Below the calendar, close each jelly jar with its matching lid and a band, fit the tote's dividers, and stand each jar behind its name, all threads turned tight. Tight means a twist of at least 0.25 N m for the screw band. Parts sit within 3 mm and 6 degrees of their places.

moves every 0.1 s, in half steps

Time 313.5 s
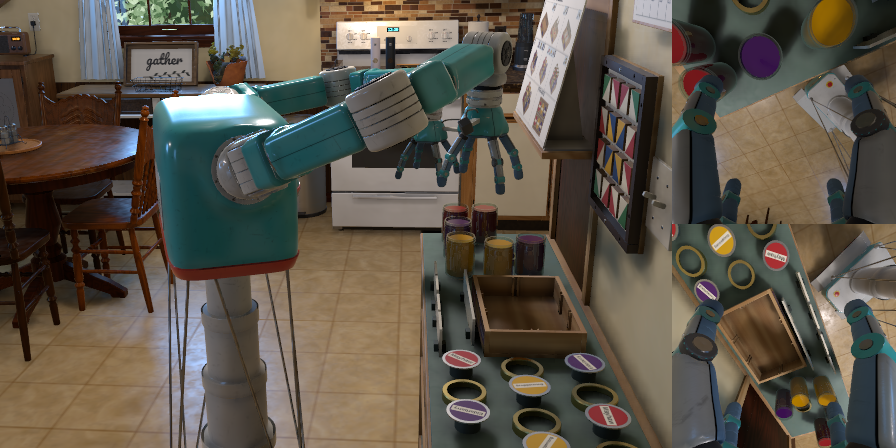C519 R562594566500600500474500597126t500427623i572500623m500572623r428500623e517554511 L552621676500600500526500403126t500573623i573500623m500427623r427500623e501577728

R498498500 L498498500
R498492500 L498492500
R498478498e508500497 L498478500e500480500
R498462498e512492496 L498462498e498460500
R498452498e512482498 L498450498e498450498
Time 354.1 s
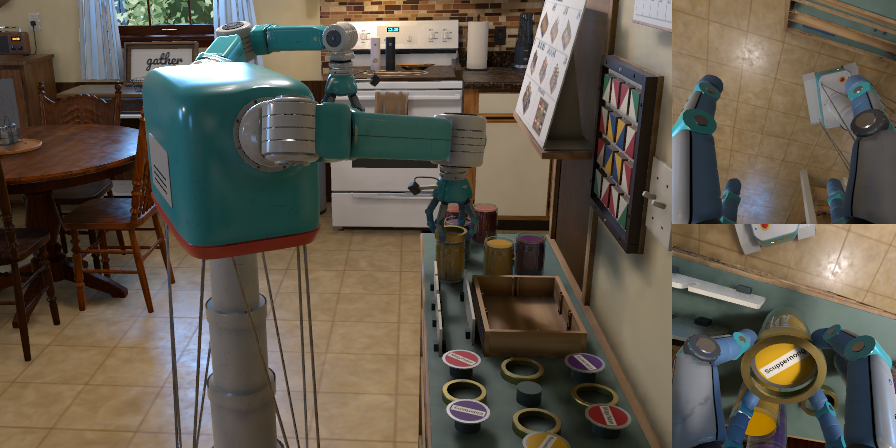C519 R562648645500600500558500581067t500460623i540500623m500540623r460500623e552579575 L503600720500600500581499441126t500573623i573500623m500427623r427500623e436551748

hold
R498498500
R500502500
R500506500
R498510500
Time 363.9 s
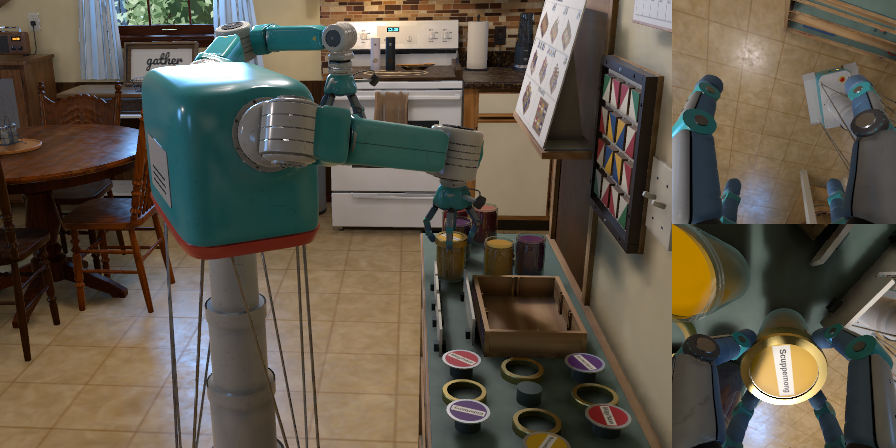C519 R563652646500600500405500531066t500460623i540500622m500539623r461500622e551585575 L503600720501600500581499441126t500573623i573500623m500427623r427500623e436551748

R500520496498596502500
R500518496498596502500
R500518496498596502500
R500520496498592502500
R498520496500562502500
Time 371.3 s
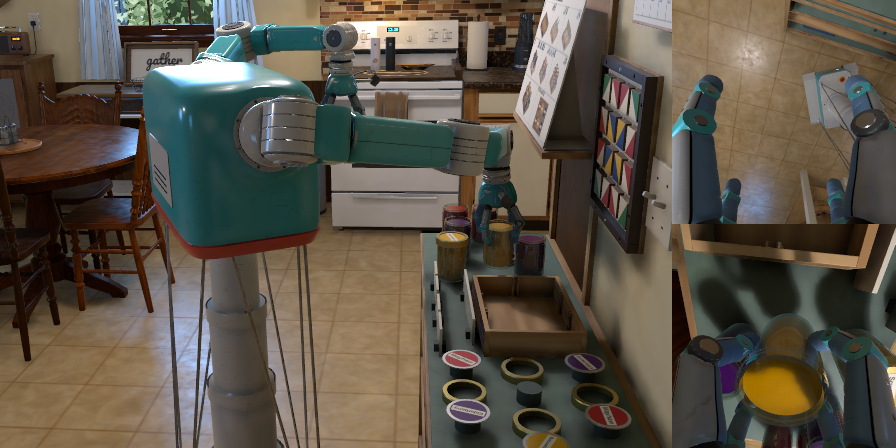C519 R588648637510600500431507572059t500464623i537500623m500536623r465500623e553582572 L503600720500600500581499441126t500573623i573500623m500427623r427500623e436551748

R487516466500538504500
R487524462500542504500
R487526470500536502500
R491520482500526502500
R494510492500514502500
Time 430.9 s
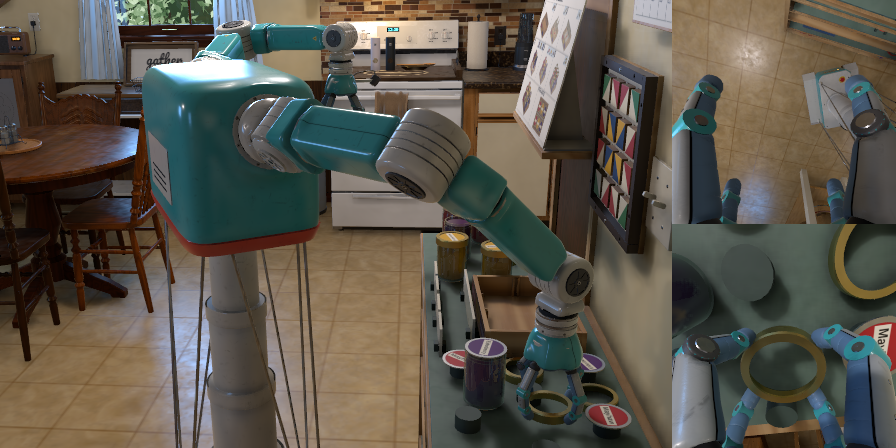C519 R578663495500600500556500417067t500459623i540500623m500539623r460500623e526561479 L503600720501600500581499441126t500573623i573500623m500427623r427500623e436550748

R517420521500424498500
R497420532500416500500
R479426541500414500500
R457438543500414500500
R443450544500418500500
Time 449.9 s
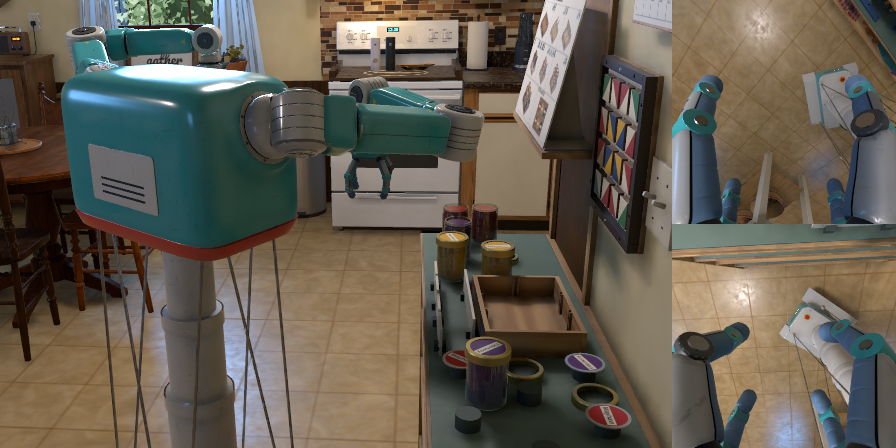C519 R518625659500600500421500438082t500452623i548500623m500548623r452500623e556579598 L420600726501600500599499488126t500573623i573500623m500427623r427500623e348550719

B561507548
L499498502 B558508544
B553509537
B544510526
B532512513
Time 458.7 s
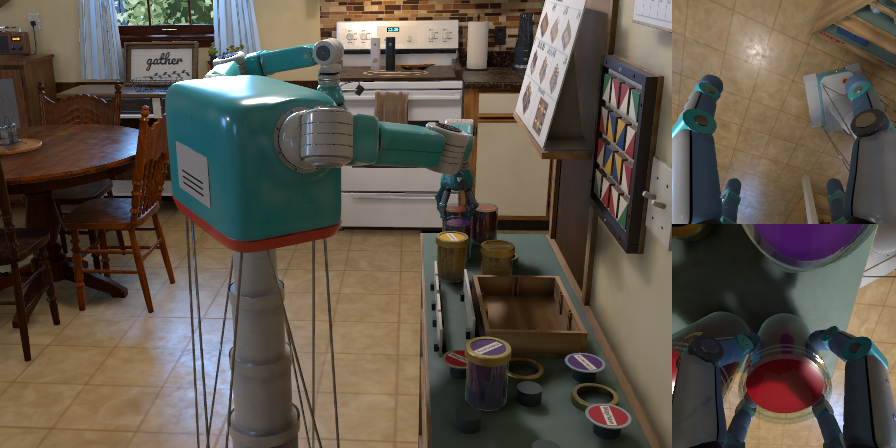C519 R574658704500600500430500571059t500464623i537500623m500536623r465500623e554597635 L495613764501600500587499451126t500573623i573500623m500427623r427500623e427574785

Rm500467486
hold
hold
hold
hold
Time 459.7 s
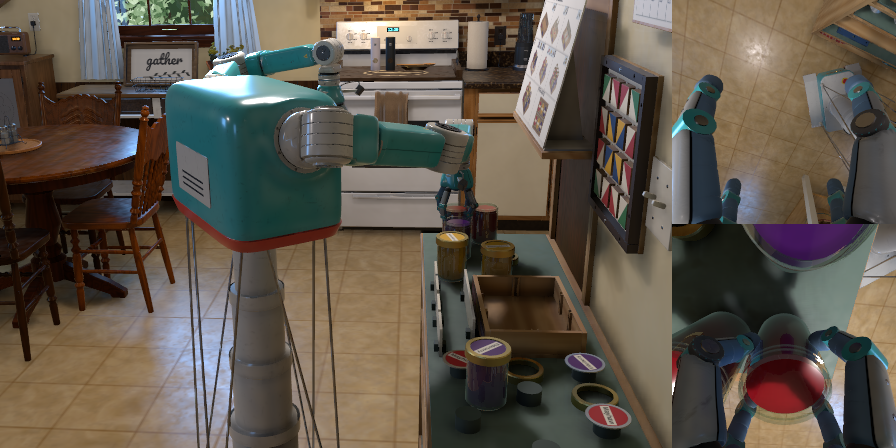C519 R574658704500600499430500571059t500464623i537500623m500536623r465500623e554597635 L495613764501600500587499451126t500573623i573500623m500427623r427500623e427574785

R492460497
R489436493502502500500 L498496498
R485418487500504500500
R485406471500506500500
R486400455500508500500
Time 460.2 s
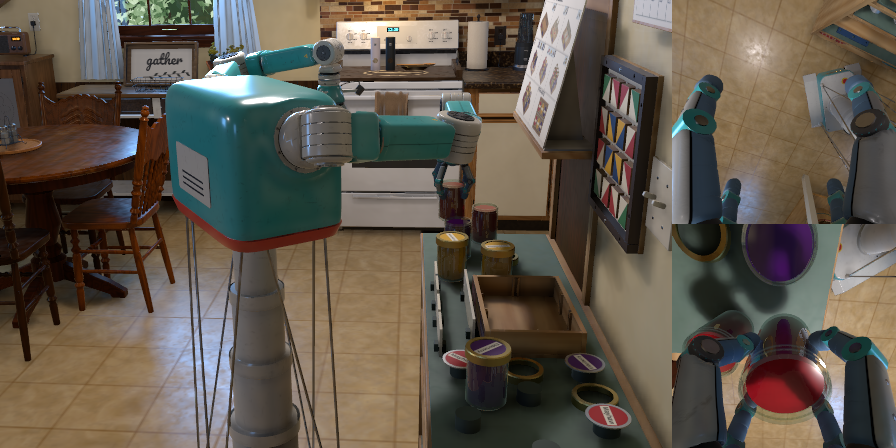C519 R571639700500600500433500574059t500464623i537500623m500536623r465500623e560590629 L495613764501600500587499451126t500573623i573500623m500427623r427500623e427574785

R492410431500512500500
R498424413500514500500
R503444400498518500500
R505460394498520502500e535478403
R510474390500520502500e528482390
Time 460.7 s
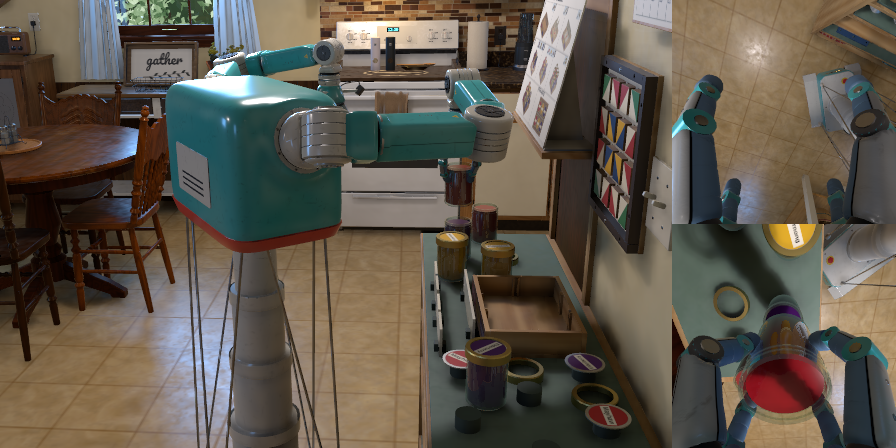C519 R572623675500600500445500583059t500464623i537500623m500536623r465500623e571583607 L495613764500600499587499451126t500573623i573500623m500427623r427500623e427574785

R512484387500520500500e520476385
R514494387498520500500e512476389
R514500387498520502500
R516498389500520502500
R516500389500520500500
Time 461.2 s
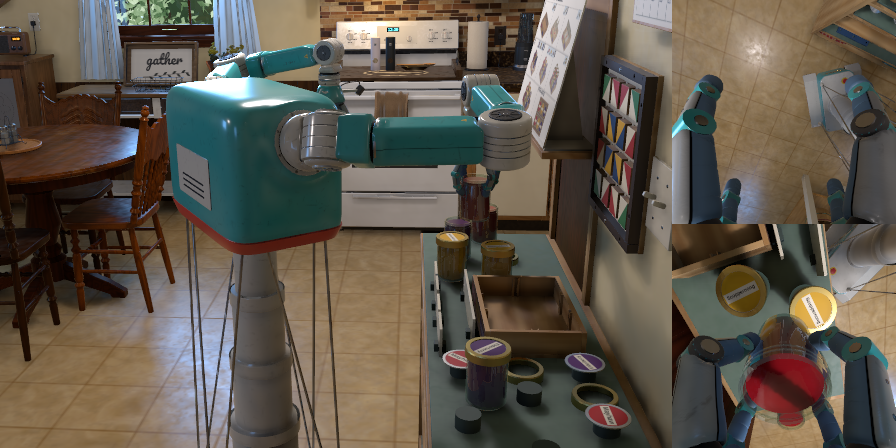C519 R576623644500600500462500592059t500464623i537500623m500536623r465500623e573579576 L495613764500600500587499451126t500573623i573500623m500427623r427500623e427575785

R514504389500520500500
R514502389500518502500
R512502389498520502500
R512502389498520500500
R510500390500520500500
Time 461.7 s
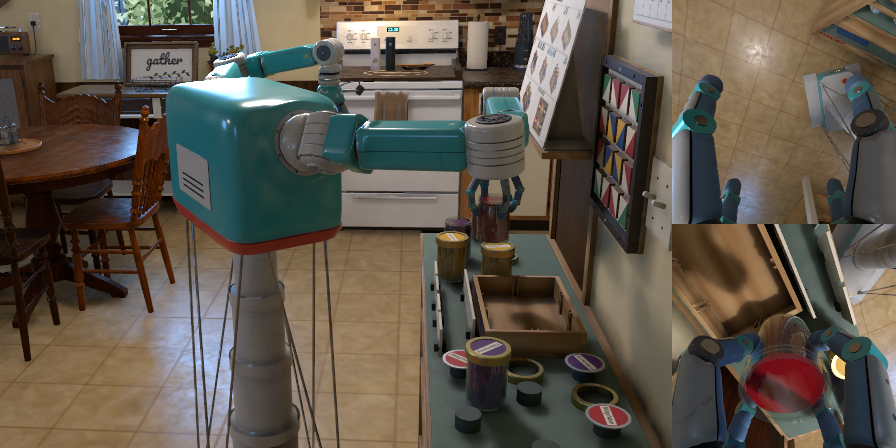C519 R580626614500600500480500598059t500464623i537500623m500536623r465500623e563575547 L495613764500600500587499451126t500573623i573500623m500427623r427500623e427575785

R508498388500520500500
R508498388500520500500
R508498388498520500500m501468487
R506498390498520500500m501468487
R506498390500520500500m501468487r531500487
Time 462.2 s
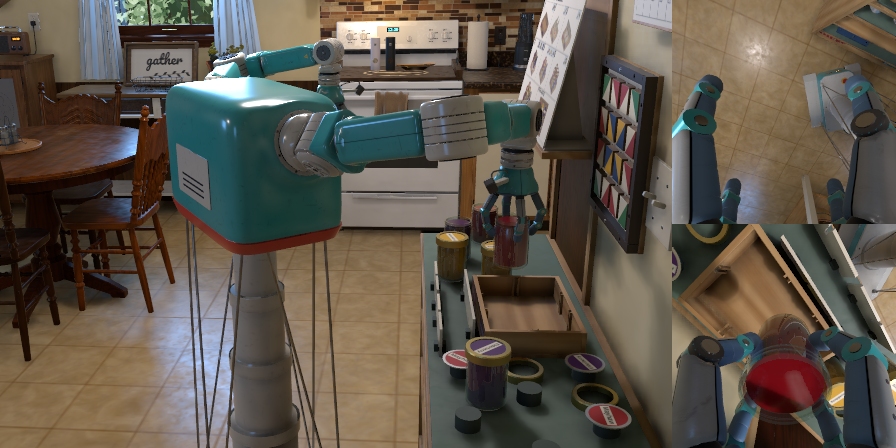C519 R582626583500600500499500600059t500464623i537500623m500536623r465500623e543563526 L495613764500600500587499451126t500573623i573500623m500427623r427500623e427575785

R506498388500520500500m501468487
R504496388500520500500m501468487
R502496390500520500500m501467487
R502496390500520500500m502468487
R500498388500520500500m502468487
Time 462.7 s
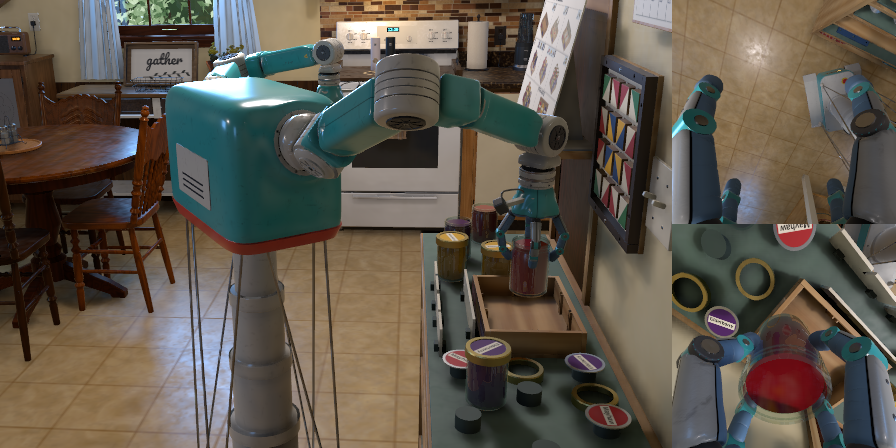C519 R584627553500600500517500598059t500464623i537500623m500536623r465500623e525549521 L495613764501600500587499451126t500573623i573500623m500427623r427500623e427575785

R498500387498522500500m502468487
R496504389498522500500m502468487
R494508391500522500500m502468487
R491516393500522500500m502468487
R487524392500522500500m502467486
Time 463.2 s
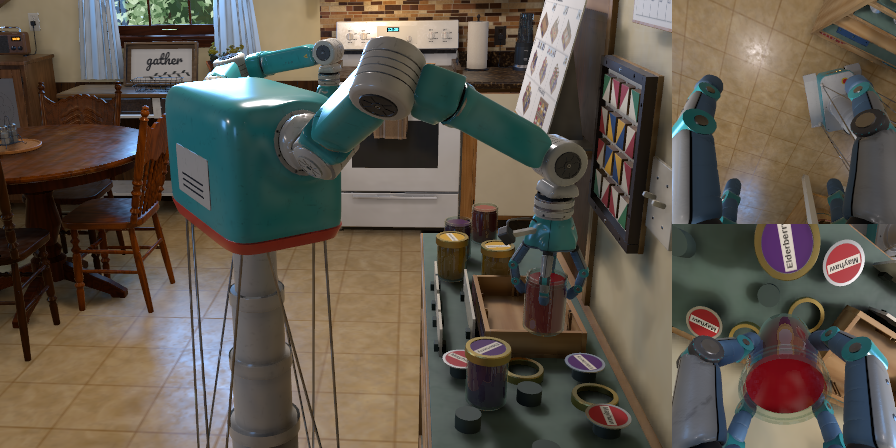C519 R582631522499600500537500593059t500464623i537500623m500536623r465500623e518544521 L495613764501600500587499451126t500573623i573500623m500427623r427500623e427575785

R483534398500520500500m502468486
R478544404498520500500m502468486
R474554413498520500500m502468487
R469560425500520500500m502468487
R469560443500516500500m502468487
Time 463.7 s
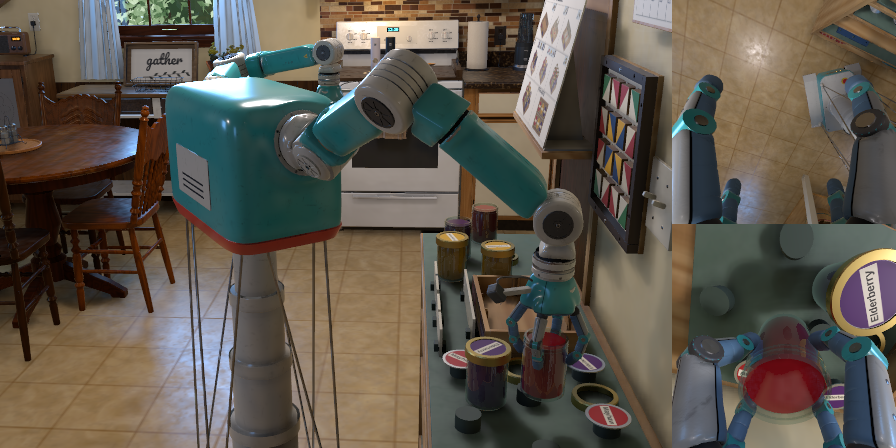C519 R575646498499600500554500584059t500464623i537500623m500536623r465500623e521548519 L495613763501600500587499451126t500573623i573500623m500427623r427500623e427575785

R472554457498512500500m502468487
R478540474498508500500m502468487
R483526484500506500500i467499487m502468487
R491510493i467499487m502468487r531499487
Ri467499487m502468487r531499487
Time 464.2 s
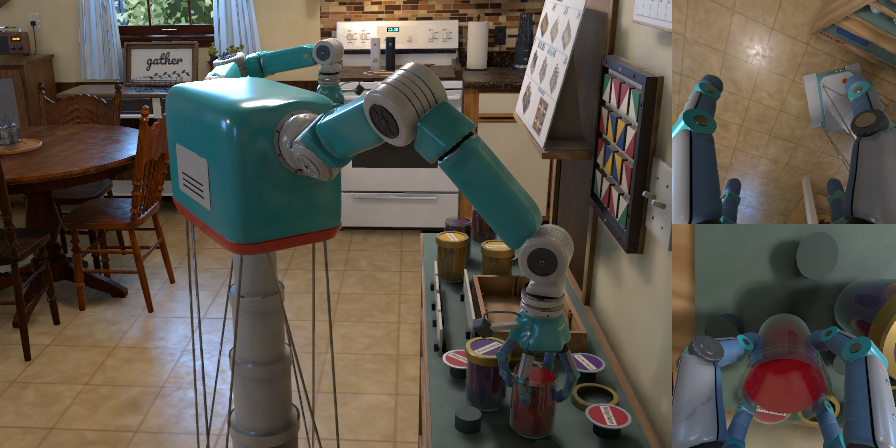C519 R571655493499600500559500581059t500464623i537500623m500536623r465500623e524553519 L495613763501600500587499451126t500573623i573500623m500427623r427500623e427575785

Ri467499487m502468487r531499487
Ri467499487m502468487r531499487
Ri467499487m502468486r531499487
R498498500i467499487m502468486r531499487
R498502500i467499487m502468486r531499487
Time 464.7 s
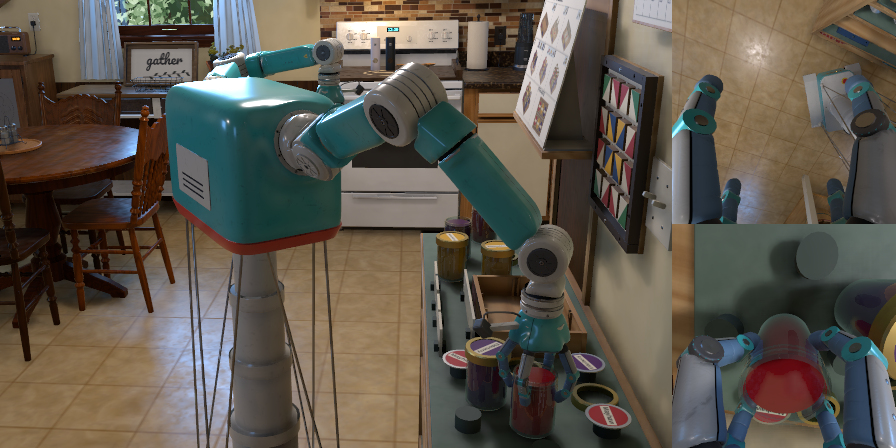C519 R571656493499600500559501581059t500464623i537500623m500536623r465500623e524553519 L495613763501600500587499451126t500573623i573500623m500427623r427500623e427575785

R500504500i467499487m502468487r531499487
R500502500i467499487m502468487r531499487
R498502500i467499487m502468486r531499487
R498502500i467499487m502468486r531499487
R500502500i467499487m502468486r531499487
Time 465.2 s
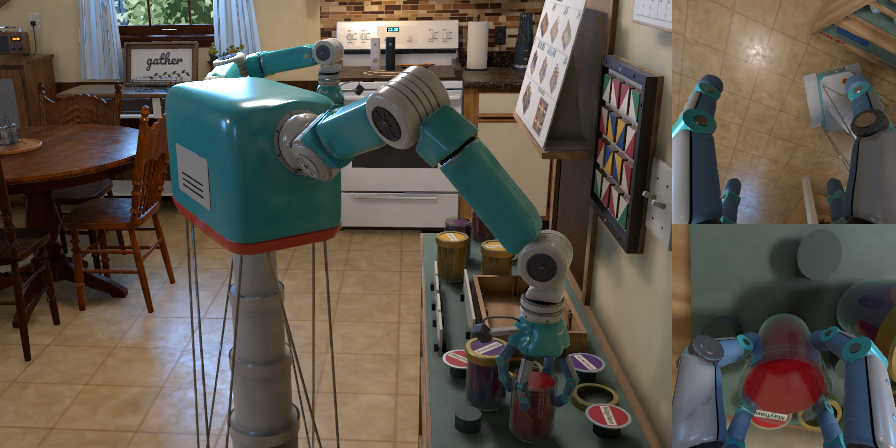C519 R571657493499600500559501581059t500464623i537500623m500536623r465500623e525554519 L495613764501600500587499451126t500573623i573500623m500427623r427500623e427575785

R500504500i467499487m502468486r531499487
R500496500i467499487m502468487r531499488
Ri467499487m502468487r531499488
Ri467499487m503468487
Ri467499487m503468487r531499488
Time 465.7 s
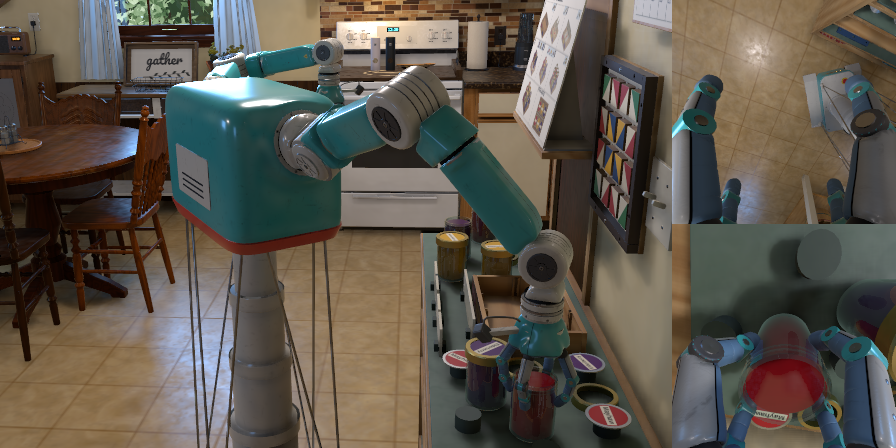C519 R571657493499600500559501581059t500464623i537500623m500536623r465500623e525554519 L495613764501600500587499451126t500573623i573500623m500427623r427500623e427575785

Ri467499487m503468487r531499488
Ri467499487m503468487r531499488
R500498500t500516495i477499493m502478493r521499493
Rt500504499i494500499m500494499r505500499
Rt500499500i501500500m500501500r499500500
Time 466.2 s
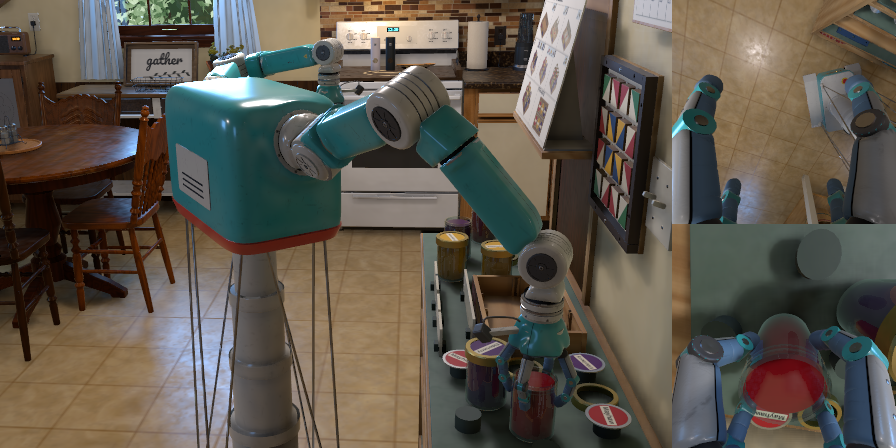C519 R571657493499600500559501581060t500463623i538500623m500537623r464500623e525554519 L495613764501600500587499451126t500573623i573500623m500427623r427500623e427575785

Rt500498500i502500500m500502500r498500500
Rt500497500i503500500m500503500r497500500
Rt500495500i505500500m500505500r494500500
Rt500488500i512500500m500511500r488500500
R498498500t500490500i509500500
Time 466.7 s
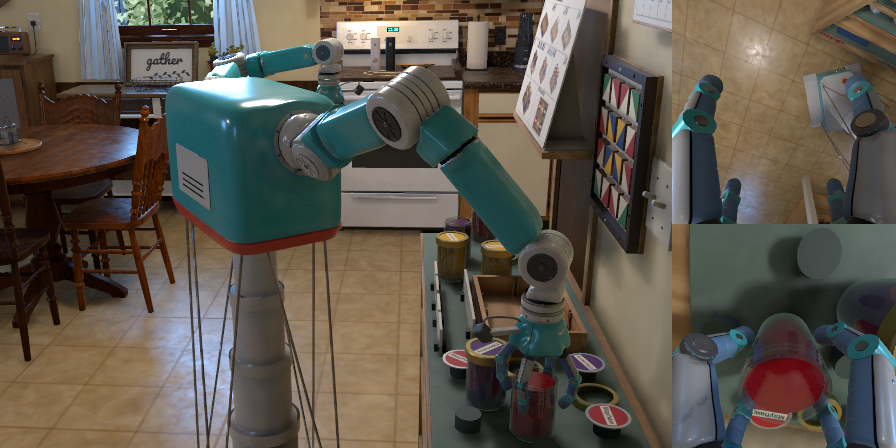C519 R571657493499600500559501581077t500454623i546500623m500545623r456500623e525554519 L495613764501600500587499451126t500573623i573500623m500427623r427500623e427575785

hold
Rt500498500
R498494500
R498480500
R500462500500498500500
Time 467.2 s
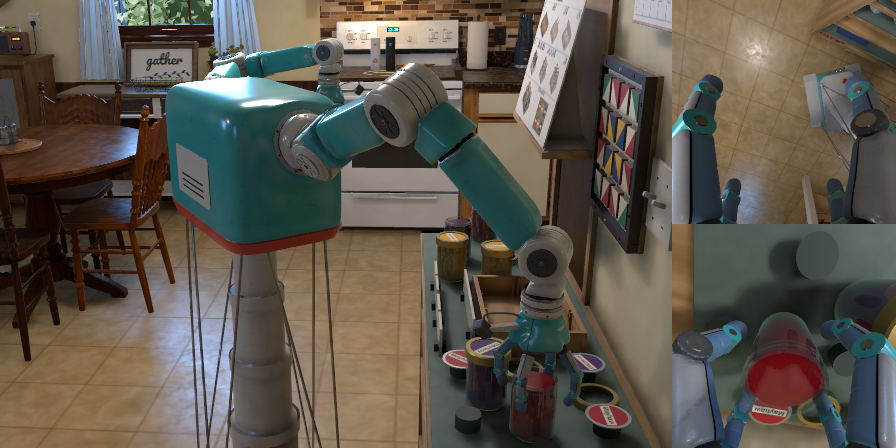C519 R571655493499600500559501581086t500450623i550500623m500549623r451500623e524553519 L495613764501600500587499451126t500573623i573500623m500427623r427500623e427575785

R500442500500490498500
R504432498500478498500t500502500i498500500m500498500r502500500
R512430497500458500500t500506500i492500500m500492500r509500500
R528440499500442500500t500502500i498500500m500498500r502500500
R546460500500434500500t500506500i492500500m500491500r509500500
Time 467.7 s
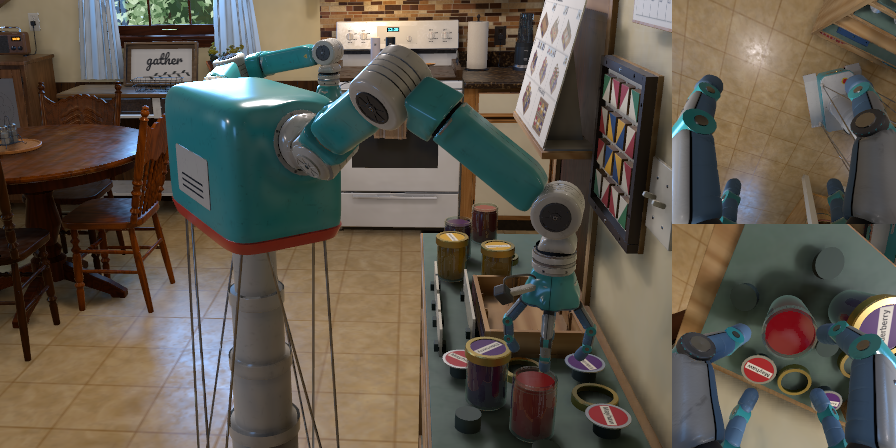C519 R575638493500600500526500596078t500454623i545500623m500545623r455500623e519547520 L495613764501600500587499451126t500573623i573500623m500427623r427500623e427575785

R562486500500434500500t500499500i501500500m500501500r498500500
R574514499500432498500m500502500
R576538499500430498500t500498500i503500500
R568558498500434500500
R556568499500444498500
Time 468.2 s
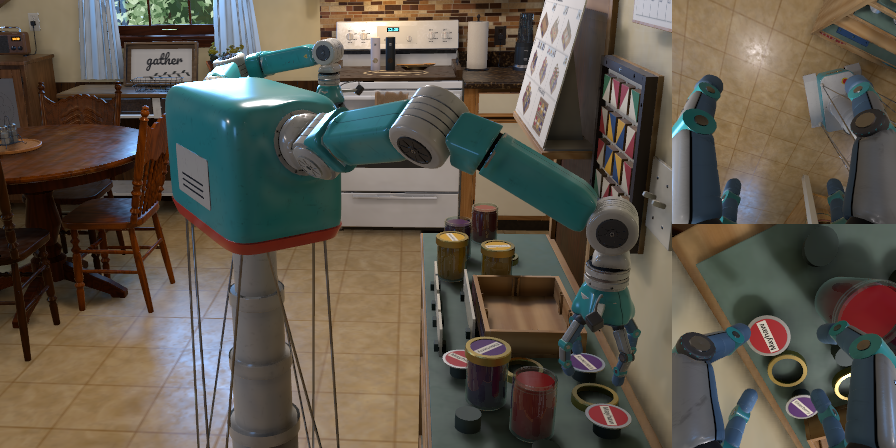C519 R594647493499600500465499594080t500453623i546500623m500546623r454500623e533562520 L495613764501600500587499451126t500573623i573500623m500427623r427500623e427575785

R536566499500456498500
R520558500498468498500
R508544499498478498500
R502528498500488500500
R500512498500494500500
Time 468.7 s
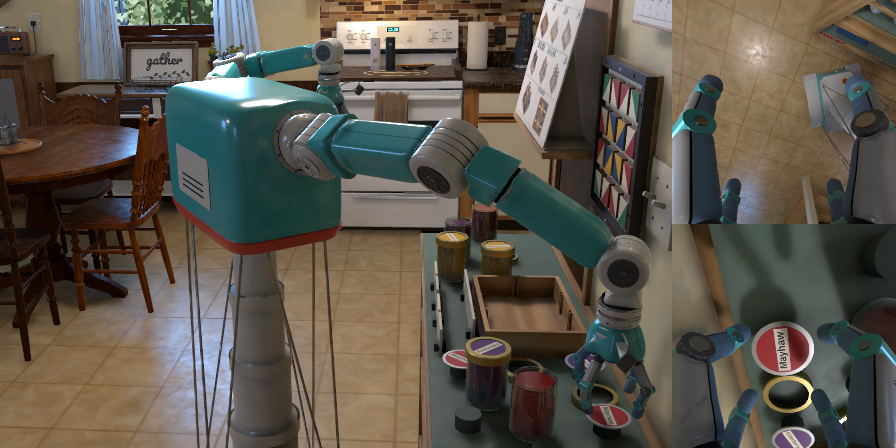C519 R599660493499600500444500583080t500453623i546500623m500547623r454500623e541574523 L495613764501600500587499451126t500573623i573500623m500427623r427500623e427575785

hold
hold
R498506500
R498518498t500503500i498500500m500497500r503500500
R500524498t500502500i497500500
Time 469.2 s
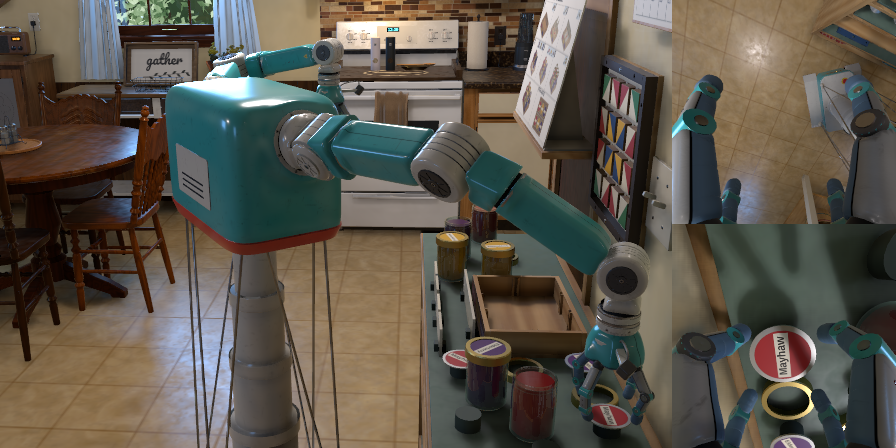C519 R599663492500600500443500582078t500455623i546500623m500546623r454500623e542576523 L495613764501600500587499451126t500573623i573500623m500427623r427500623e427575785

R500524498t500502500i498500500
R498516500t500502500i497500500m500497500r503500500
R498510500t500501500i499500500m500499500r501500500
hold
Rr499500500
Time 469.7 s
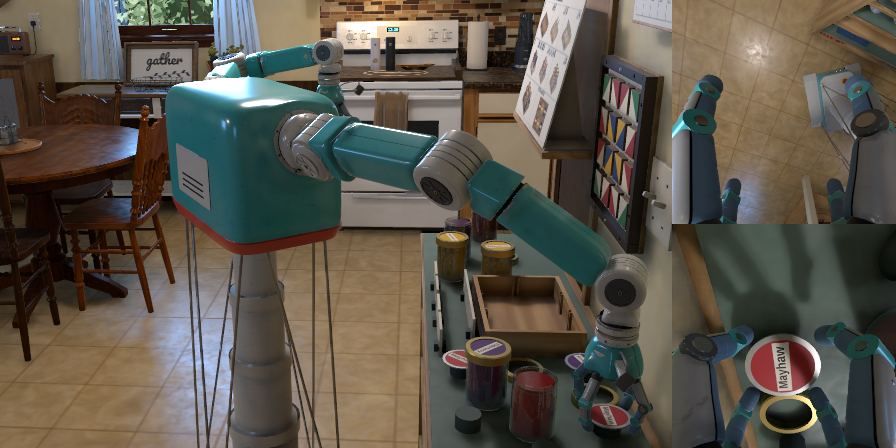C519 R599667492500600500443500582074t500456623i543500623m500543623r457500623e543579523 L495613764501600500587499451126t500573623i573500623m500427623r427500623e427575785

Rt500504500i496500500m500496500r504500500
Rt500505500i495500500m500495500r505500500
Rt500505500i495500500
Rt500505500i495500500m500495500r505500500
Rt500502500i497500500m500497500r503500500
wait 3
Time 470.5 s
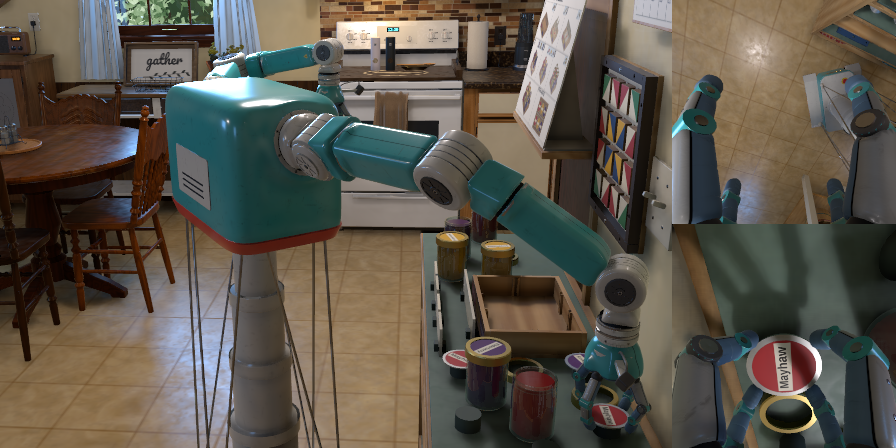C519 R599667492500600500443500582063t500462623i538500623m500539623r462500623e543579523 L495613764501600500587499451126t500573623i573500623m500427623r427500623e427575785

R496482500500496500500
R492466499500490500500
R484448501500480500500
R472434503500466500500
R459416504500450498500
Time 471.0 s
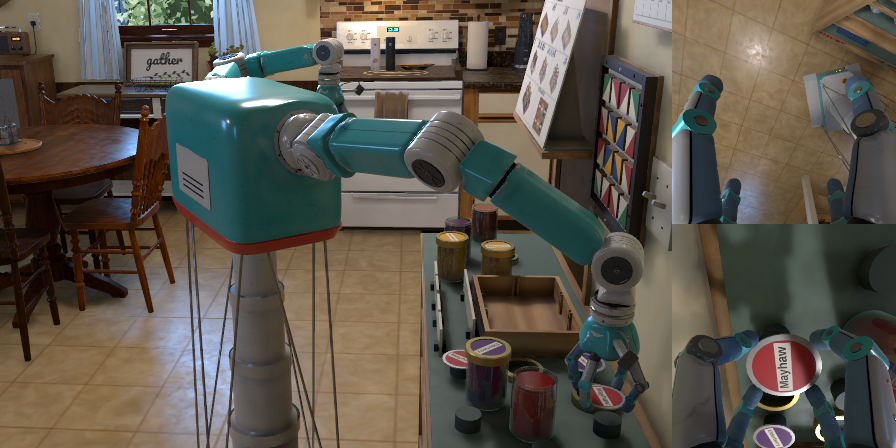C519 R595657493500600500431500573063t500462623i538500623m500539623r462500623e538569521 L495613764501600500587499451126t500573623i573500623m500427623r427500623e427575785

R447406503500438498500
R437412504500432500500
R431428508500428500500e430430496
R429454508500428500500e432446496
R429480508500430500500
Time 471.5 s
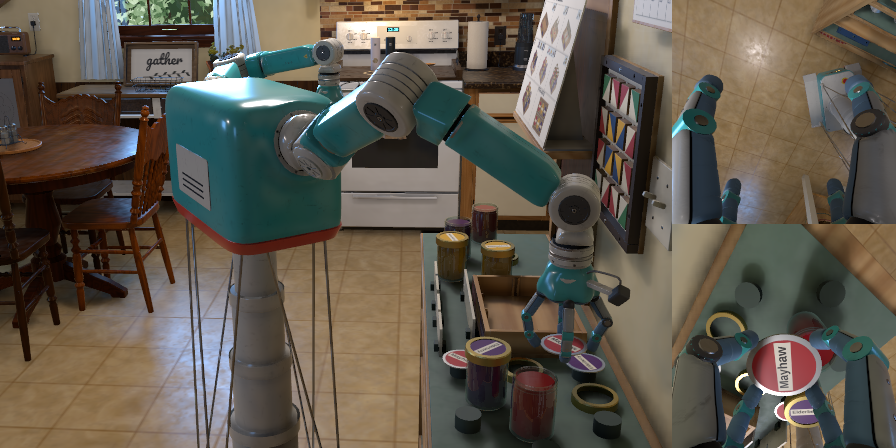C519 R579637495501600499401501517063t500462623i538500623m500538623r462500623e519548519 L495613764501600500587499451126t500573623i573500623m500427623r427500623e427575785

R435500506500436502500
R447512505502446500500
R463512505502462500500
R474508502500474500500
R486504501
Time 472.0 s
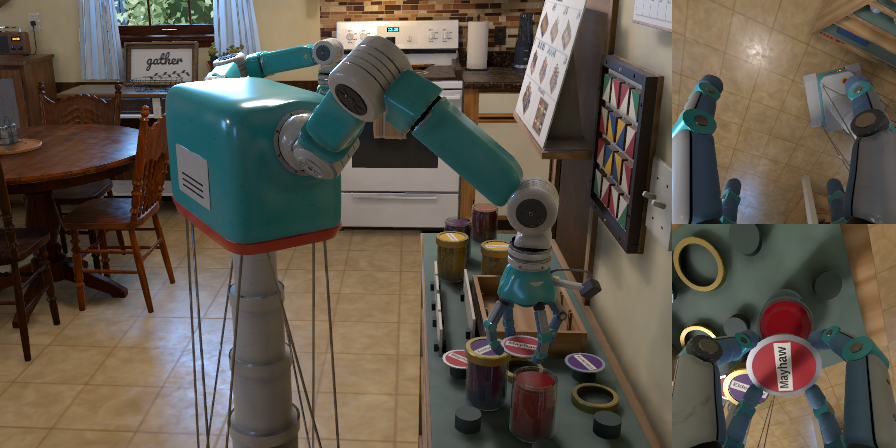C519 R566639496500600500404500473063t500462623i538500623m500538623r462500623e511543519 L495613764501600500587499451126t500573623i573500623m500427623r427500623e427575785

R496500500500496500500
hold
R500498500
hold
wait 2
R500500500
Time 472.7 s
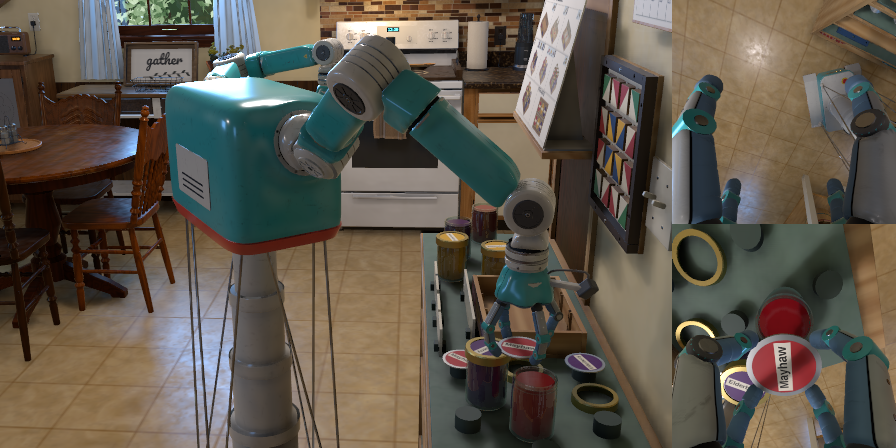C519 R565639496500600500404500471063t500462623i538500623m500538623r462500623e511543519 L495613764501600500587499451126t500573623i573500623m500427623r427500623e427575785

hold
hold
hold
R509504495
R517514489
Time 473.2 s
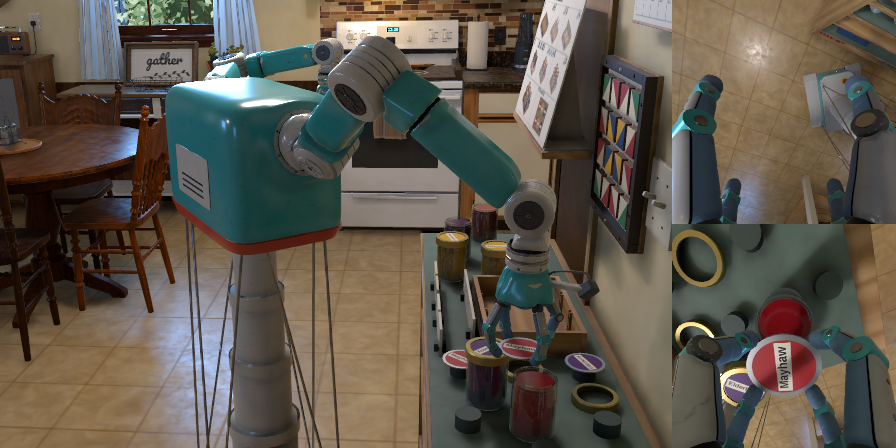C519 R566640496500600500404500471063t500462623i538500623m500538623r462500623e512544519 L495613764501600500587499451126t500573623i573500623m500427623r427500623e427575785

R521524486
R521530486
R515530491
R506528497
R500520498
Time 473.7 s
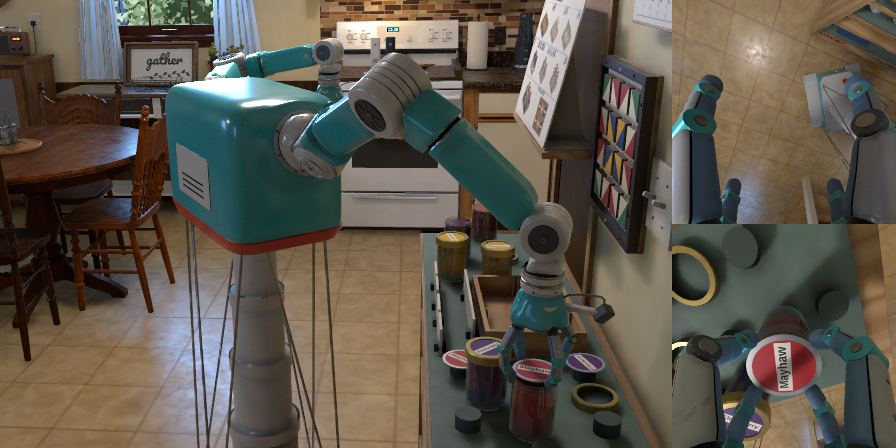C519 R571648493500600500404500471063t500462623i538500623m500538623r462500623e519550518 L495613764501600500587499451126t500573623i573500623m500427623r427500623e427575785

R498512500
hold
R500500500
hold
hold
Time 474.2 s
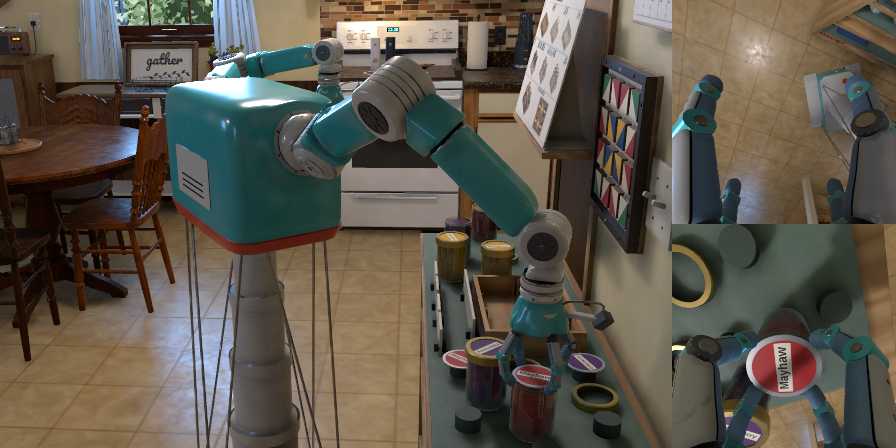C519 R571650493500600500404500471063t500462623i538500623m500538623r462500623e520551518 L495613764501600500587499451126t500573623i573500623m500427623r427500623e427575785

Rr501500500
Ri499500500m500499500
Rt500499500i501500500m500501500r499500500
Rt500497500i503500500m500502500r498500500
Rt500496500i504500500m500504500r496500500
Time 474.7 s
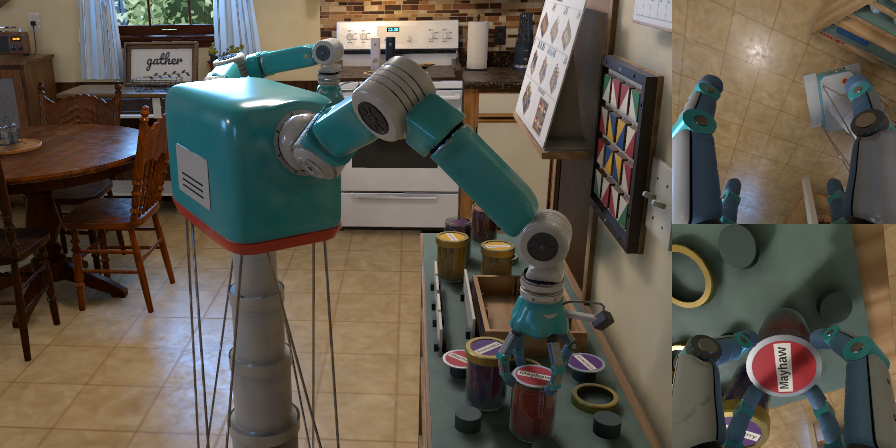C519 R571650493500600500404500471065t500461623i539500623m500539623r461500623e520551518 L495613764501600500587499451126t500573623i573500623m500427623r427500623e427575785

Rt500495500i505500500m500505500r495500500
Rt500496500r495500500
Ri503500500m500503500
hold
hold
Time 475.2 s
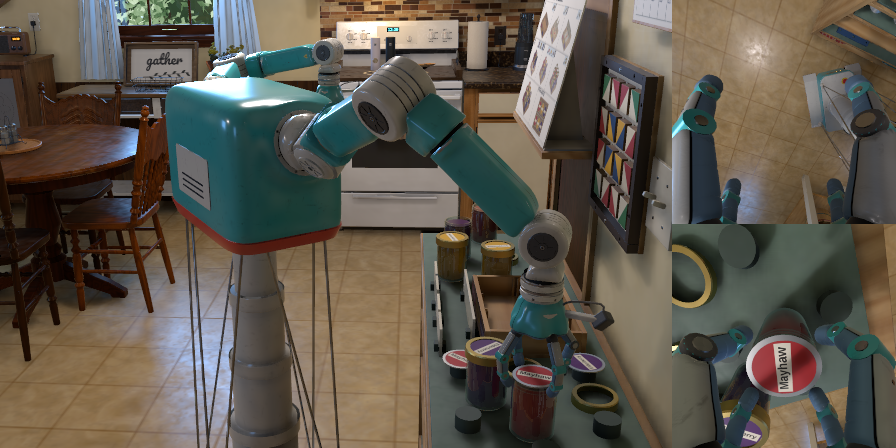C519 R571650493500600500404500471075t500456623i544500623m500544623r456500623e520551518 L495613764501600500587499451126t500573623i573500623m500427623r427500623e427575785

R498494500
R498482500500496500500
R502468500500488500500t500496500i504500500m500504500r496500500
R510460505500468500500t500494500i506500500m500507500r494500500
R521460512500446500500i506500500m500506500
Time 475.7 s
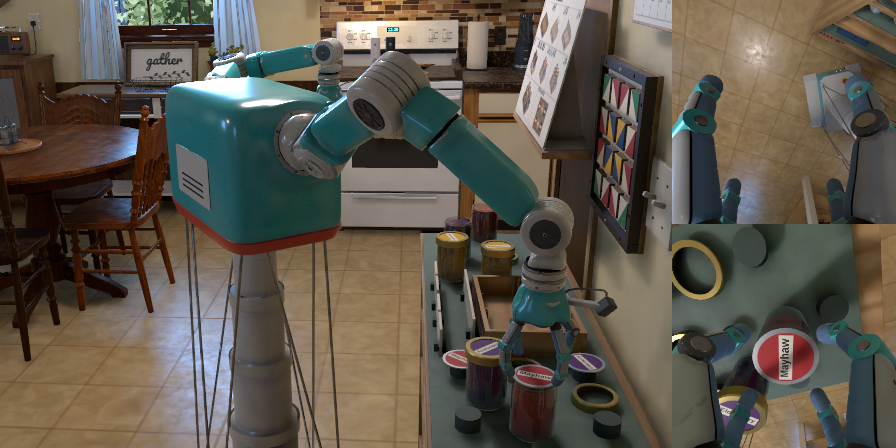C519 R572644494500600500408500460081t500453623i547500623m500547623r453500623e518549518 L495613764501600500587499451126t500573623i573500623m500427623r427500623e427575785

R540470522500426500500
R557484533500414498500
R567502542500406498500t500499500
R564518544500404500500
R558538545500404500500
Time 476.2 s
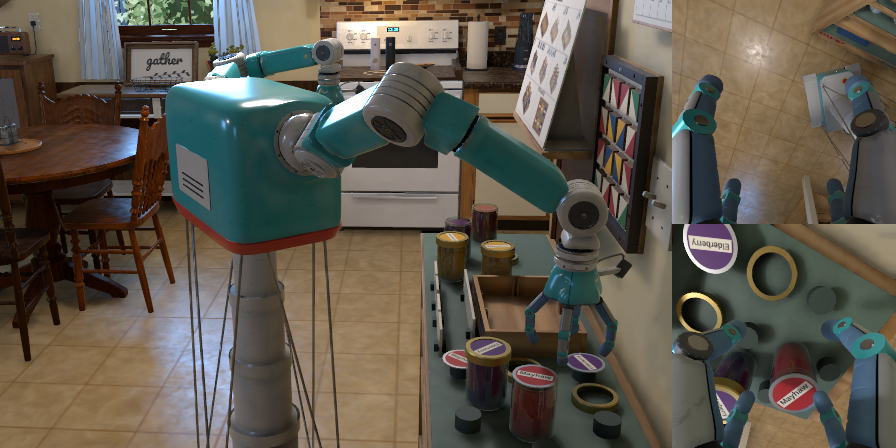C519 R586643503500600500466500406087t500449623i550500623m500550623r450500623e525554519 L495613764501600500587499451126t500573623i573500623m500427623r427500623e427575785

R550554545500404498500
R543562538500408498500
R536562529500416498500
R530556519500430498500
R525546510500444500500
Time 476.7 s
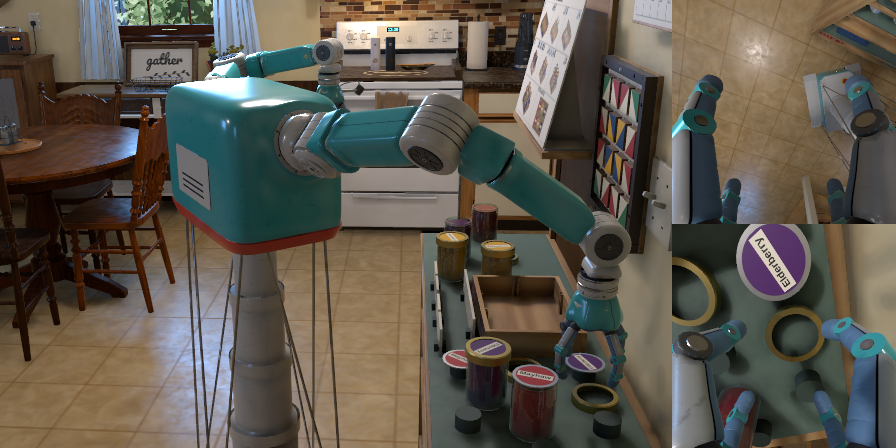C519 R598659512500600500545500411088t500449623i550500623m500550623r450500623e538566522 L495613764501600500587499451126t500573623i573500623m500427623r427500623e427575785

R518532506500460500500
R510522501500474498500
R504510498500486498500
hold
hold
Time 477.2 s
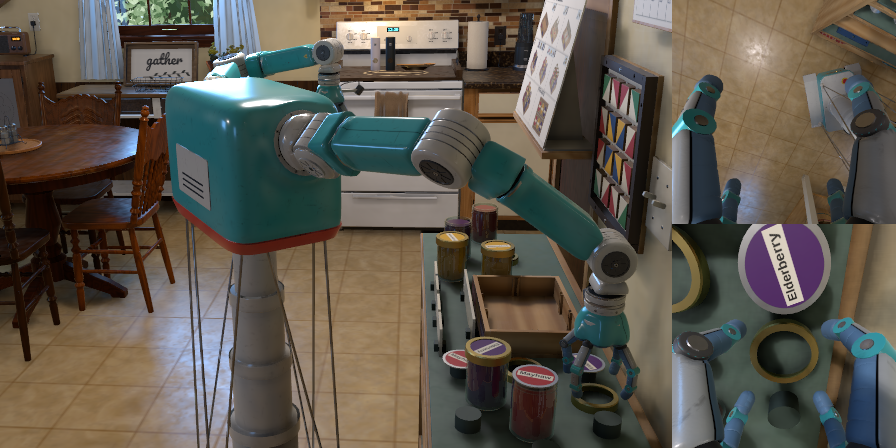C519 R601665513500600500564500423088t500449623i550500623m500550623r450500623e541571523 L495613764501600500587499451126t500573623i573500623m500427623r427500623e427575785

R498508498
R498520496t500504500i496500500m500496500r504500500e509508507
R498526496i495500500m500495500r506500500
R500524498t500503500i497500500m500497500r503500500
R498520498t500503500i495500500m500495500r505500500
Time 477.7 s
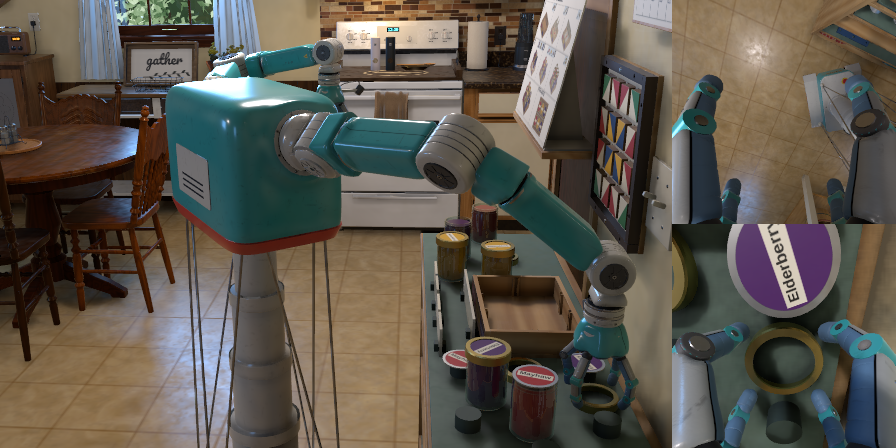C519 R601670512500600500563500423081t500453623i547500623m500547623r454500623e544573525 L495613764501600500587499451126t500573623i573500623m500427623r427500623e427575785

R498512500t500508499i489500499m500488499r511500499
Rt500501500i497500500m500497500r502500500
Rt500498500i503500500m500503500r497500500
Rt500501500i499500500m500499500r501500500
Rt500507499i491500499m500491499r509500499
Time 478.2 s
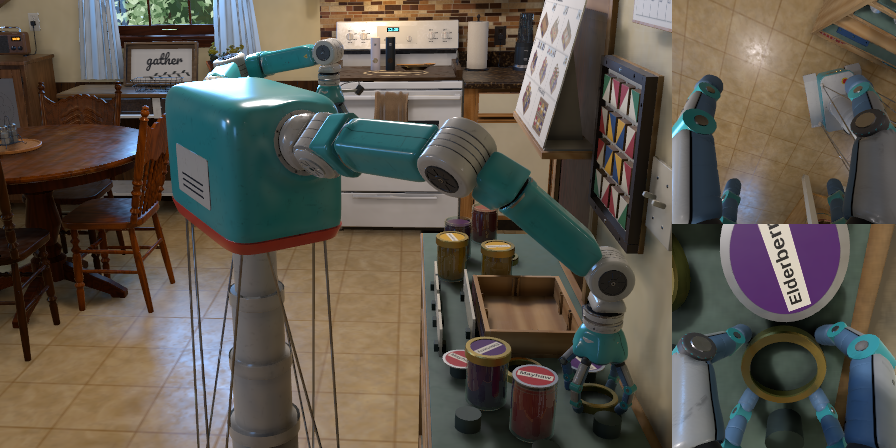C519 R601672512500600500563500423076t500455623i544500623m500544623r456500623e544574525 L495613764501600500587499451126t500573623i573500623m500427623r427500623e427575785

Rt500513498i483500497m500482497r517500497
Rt500501500i500500501m500499500r500500501
Rt500504500i494500499m500495499r506500499
Rt500508499i487500498m500488498r513500498
Rt500513498i481500496m500482496r519500496
